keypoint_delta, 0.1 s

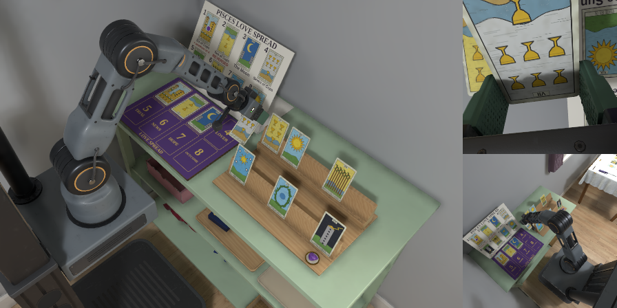R 73 964 982, 49 80 34, -66 9 74, 70. Base. Camera 1121, 0 76 64, 100 0 0

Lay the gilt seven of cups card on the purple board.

R492521535469524484473520476 B500500500
